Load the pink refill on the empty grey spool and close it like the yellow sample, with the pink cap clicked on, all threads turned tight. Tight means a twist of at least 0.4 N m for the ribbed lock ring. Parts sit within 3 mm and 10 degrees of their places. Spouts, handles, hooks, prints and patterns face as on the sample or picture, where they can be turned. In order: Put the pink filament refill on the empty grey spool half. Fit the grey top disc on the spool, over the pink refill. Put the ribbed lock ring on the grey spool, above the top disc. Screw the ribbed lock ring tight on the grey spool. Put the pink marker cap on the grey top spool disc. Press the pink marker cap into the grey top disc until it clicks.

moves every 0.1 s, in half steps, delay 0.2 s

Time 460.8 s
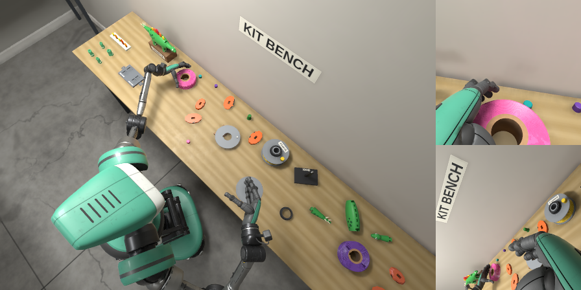C568 R520705294441496580572543555096t515488623i521606624m504606625r487607622l472604602e498760193 L450793480565571472460500408096t515536606i521370607m504370608r487369604l469375584e394771390

hold
L500498500
Lt500497503i500505504m500503503r500503503l501502502
L501496502t500492507i500510508m500508507r500508507l502506507
L502494504t500489509i500514510m500511509r500511510l502509509
L502496504t500490508i500513509m500512509r500512509l502508509
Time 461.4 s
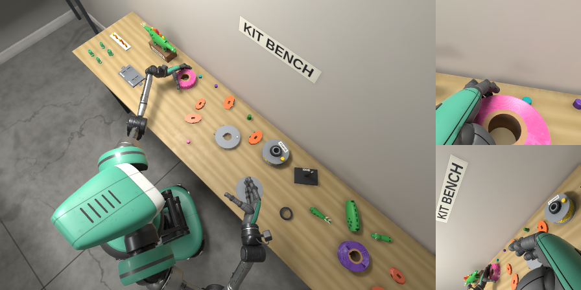C568 R520705294441496580572543555096t515488623i521606624m504606625r487607622l472604602e498760193 L450794480565571472461500408096t515533609i521375611m504373611r487373607l470378587e394771390

L502498504t500501501i500499499m500512509r500512508l501510508
L502500504t500499499i499503501m500500499r500504503l500504504
L502502504t500485506i499510503m500501497r500502501
Lt501468512i499519507m500503498r500499499
L501500502t500468511i499520506m500508501r500504501
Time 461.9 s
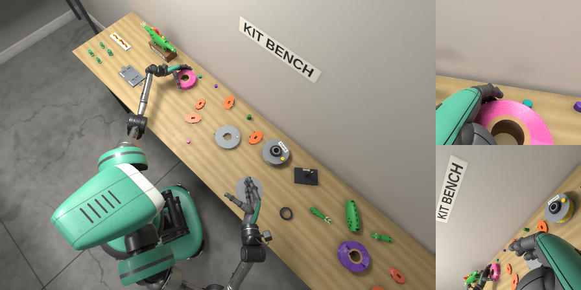C568 R520705294441496580572543555096t515488623i521606624m504606625r487607622l472604602e498760193 L451794481565571472460500408096t516528614i521383617m504382618r487385617l472388597e394770391

Lt499472509i499525508m500514505r500509503l500501501
Lt499469508i499527509m500516505l500504503
Lt498469508r501509503l500504503
L502502499500500500500
hold
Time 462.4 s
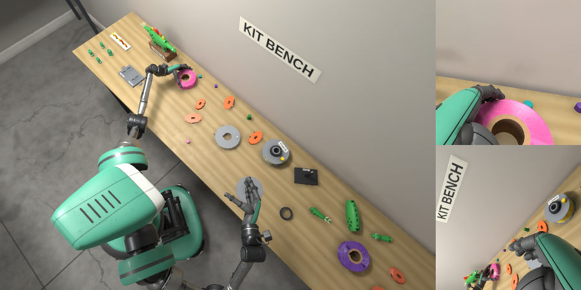C568 R520705294440496580572543555096t515488623i521606624m504606625r487607622l472604602e498760193 L451793482565571473461501408096t517523618i522385619m504384619r487386617l472391599e395770391

L500500500
L499490498
L499478498t497468508m501512503r501508503
L500464500
L498458501
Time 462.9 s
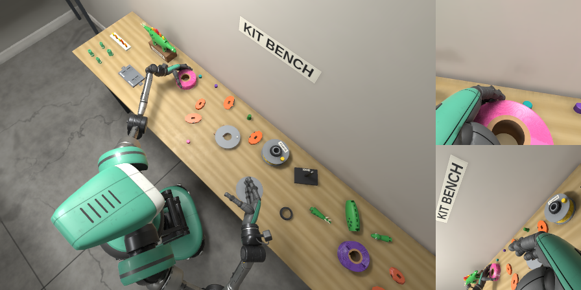C568 R520705294441496580572543555096t515488623i521606624m504606625r487607622l472604602e498760193 L451792481565571472461500408096t516524617i522386619m504385619r487387618l472392600e394770391

L498468501t499469508i498521506r501508503
hold
Lt499471508i498520505m501510502r501509503
hold
Lt499473507i498520505
